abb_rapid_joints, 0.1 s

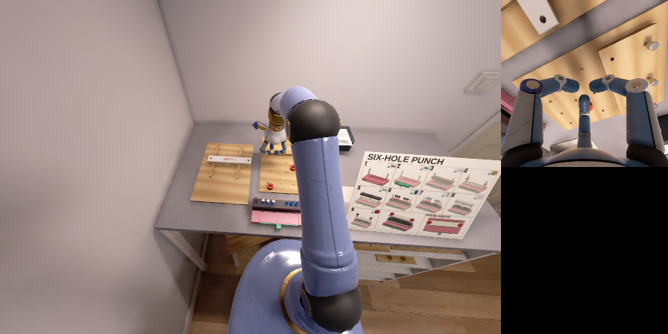R joints -16 42 -9 82 8 55 60, 602 106 78, 4 2 -100, 58 -82 1, 18, tips 0 -17 133, 15 8 133, -15 8 132. Torso joints 596. Base. Head 5 52. Camera 15 157 704, 62 5 -78, 8 -100 0
MoveAbsJ [-16.3,41.6,-8.8,81.6,8.2,54.8,60.1], vmax, fine, tool0;
g_MoveTo 17.8;
Set_thumb [0.0,-17.1,132.7];
Set_index [14.8,8.1,132.5];
Set_middle [-14.6,8.2,132.2];
Set_torso [595.8];
Set_base [0.0,0.0,0.0];
Set_head [4.5,51.7];

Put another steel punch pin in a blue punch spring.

MoveAbsJ [-15.3,51.3,-10.2,64.1,9.5,61.2,65.7], vmax, fine, tool0;
g_MoveTo 18.0;
Set_thumb [0.0,-17.2,132.8];
Set_index [15.1,8.1,132.7];
Set_middle [-14.4,8.1,132.9];
Set_head [4.5,51.6];
